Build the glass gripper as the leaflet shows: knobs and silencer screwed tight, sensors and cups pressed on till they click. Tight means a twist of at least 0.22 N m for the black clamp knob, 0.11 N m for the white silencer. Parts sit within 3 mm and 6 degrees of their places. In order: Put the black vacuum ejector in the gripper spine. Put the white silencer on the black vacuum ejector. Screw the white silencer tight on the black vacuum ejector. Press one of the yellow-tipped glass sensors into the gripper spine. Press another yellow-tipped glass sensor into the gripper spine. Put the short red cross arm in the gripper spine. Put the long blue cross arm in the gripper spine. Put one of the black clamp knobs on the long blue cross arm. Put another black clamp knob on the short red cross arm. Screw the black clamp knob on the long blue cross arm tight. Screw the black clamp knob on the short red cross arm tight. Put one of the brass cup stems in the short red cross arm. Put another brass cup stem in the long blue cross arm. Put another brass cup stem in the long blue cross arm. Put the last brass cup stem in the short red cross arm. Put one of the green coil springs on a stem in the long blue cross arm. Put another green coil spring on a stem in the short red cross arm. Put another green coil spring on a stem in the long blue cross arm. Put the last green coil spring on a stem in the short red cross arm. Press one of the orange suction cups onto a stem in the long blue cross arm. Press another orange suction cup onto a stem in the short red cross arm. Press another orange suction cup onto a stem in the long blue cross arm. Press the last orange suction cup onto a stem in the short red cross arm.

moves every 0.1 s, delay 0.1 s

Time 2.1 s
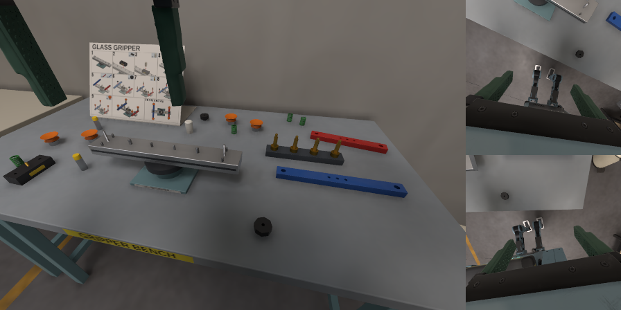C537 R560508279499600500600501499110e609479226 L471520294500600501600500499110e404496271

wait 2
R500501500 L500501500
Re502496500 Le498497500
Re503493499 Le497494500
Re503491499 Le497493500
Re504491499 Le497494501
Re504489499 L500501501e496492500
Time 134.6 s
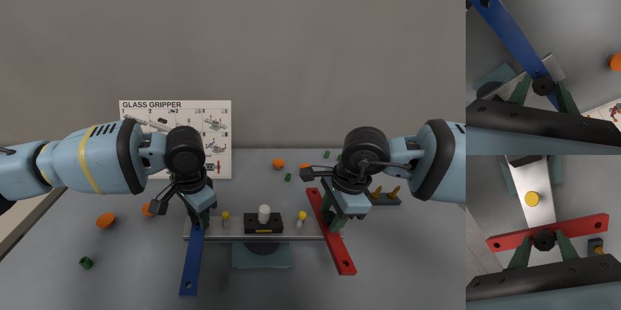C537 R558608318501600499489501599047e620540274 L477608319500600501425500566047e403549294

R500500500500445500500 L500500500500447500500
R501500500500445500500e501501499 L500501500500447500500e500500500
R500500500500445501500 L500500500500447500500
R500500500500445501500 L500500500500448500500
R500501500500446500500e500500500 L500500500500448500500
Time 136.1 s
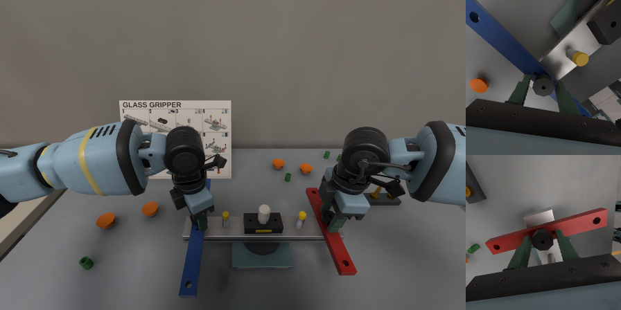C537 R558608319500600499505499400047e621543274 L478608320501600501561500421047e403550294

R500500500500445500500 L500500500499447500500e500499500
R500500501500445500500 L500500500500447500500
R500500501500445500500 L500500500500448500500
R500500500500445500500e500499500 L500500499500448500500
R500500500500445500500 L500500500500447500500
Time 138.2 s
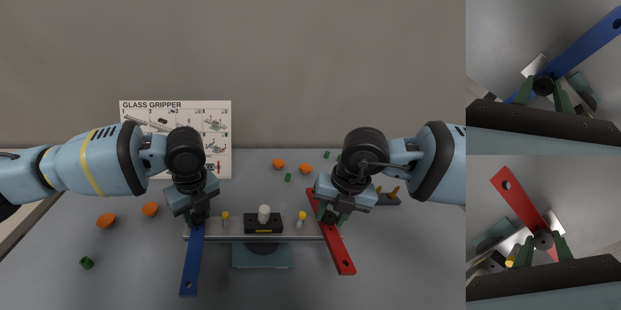C537 R558608319501600499590499456036e620542274 L477608319500600501587499549037e403552294

R500500500500555500500e500498500 L500500500500553500500
R500500500500555500500 L500500500500553500500
R500500499500555500500 L500500500500553500500e500497500
R500500499500555500500 L500500500500553500500
R500500499500555500500e501498499 L500500500500553500500
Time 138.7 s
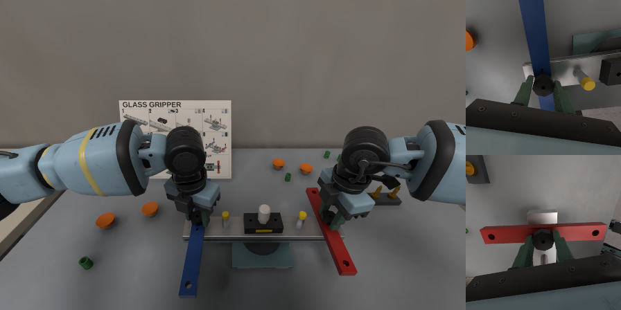C537 R558608319501600499509499400036e620542274 L478608319500600501589500454037e403551294

R500500499500555500500 L500500501500552500500
R500500499500555499500 L500500501500552500500e500497500
R500500498500555499500 L500500501500553500500
R500500498500555499500 L500500501500553500500
R500500498500555499500e500497500 L500500501500553500500e500498500
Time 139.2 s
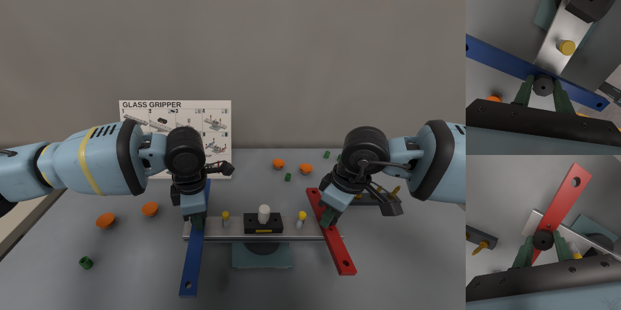C537 R558608319500600499420500441036e620542274 L477608319500600501511501401037e403550294

R500500498500555499500 L500500501500553500500
R499500498500555499500 L500500501500553500500
R499500498500555499500e499498500 L500500501500553500500e499499500
R499500498500555500500 L500500501500553500500
R499501498499555500500 L500500501500552500500
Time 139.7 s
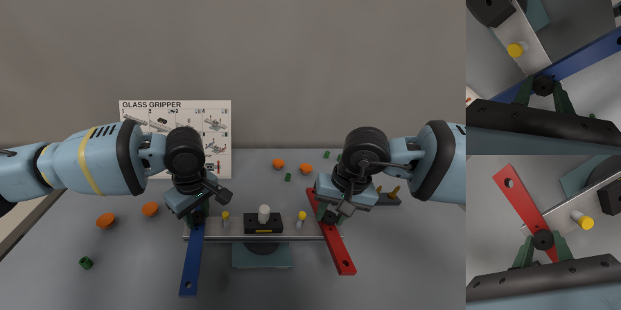C537 R559608319500600500408500538036e620541274 L477608319500600501423501436037e403550294

R499501498499555500500e499498501 L500500501500552500500e500498500
R499501498499555500500 L500500501500553500500
R498501498499555500500 L500500501500553500500
R498501498499555500500 L500500501500553500500e500498500
R498501498499551500500 L500500501500553500500
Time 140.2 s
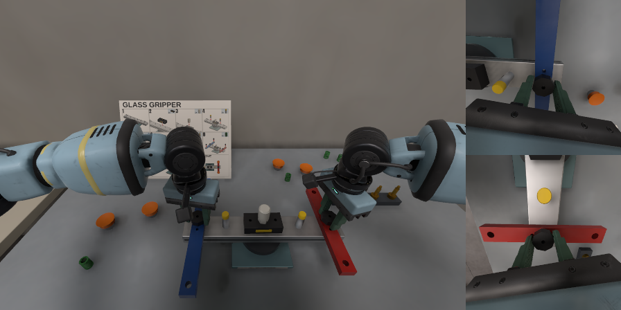C537 R559608319501600500485500599036e620541274 L477608319500600501404500528037e403550294

R498501499499532500500 L500500501500553500500
L500500501500549500500e500499500
L500500501500531500500
hold
L500500501500502500500
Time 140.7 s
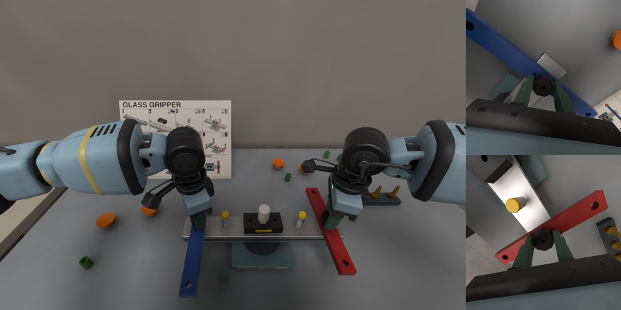C537 R559608319501600500534500594036e620541274 L477608319500600501458500591037e403549294

hold
hold
R500500500500500500500
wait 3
R499500500499498500511 L500500501500498500511
R498500499499494500500 L500500501500494500500
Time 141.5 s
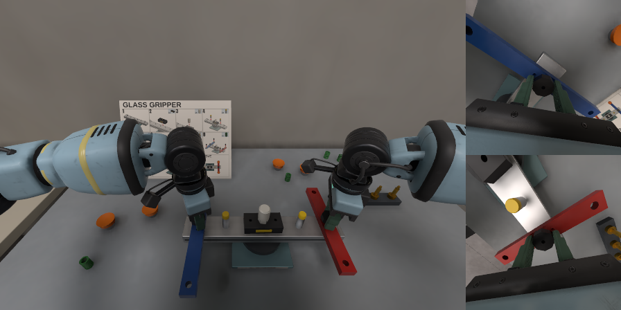C537 R559608319501600500534500594036e620541274 L477608319500600501461500592037e403549294

R499501499499476500500 L500500500500476500500
R500501500500456501500 L500501499500458500500
R500500500500447501500 L500500500500449500500e500500500
R500499500500445500500 L500500500500447500500
R500500500500445500500e500498500 L500500500500447500500
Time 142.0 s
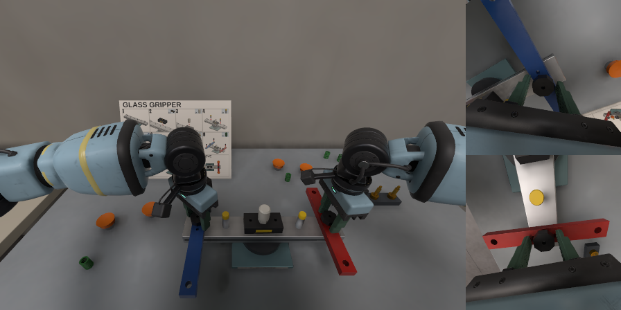C537 R558609318500600499480501598047e621542274 L477608319500600501419500559048e403550294

R500501500500446500500 L500501500500448500500
R500500500500445500500 L500500500500448500500e500499500
R500499500500445500500 L500500500500447500500
R500500500500445500500 L500500500500447500500
R500501500500445500500e500499500 L500500500499447500500
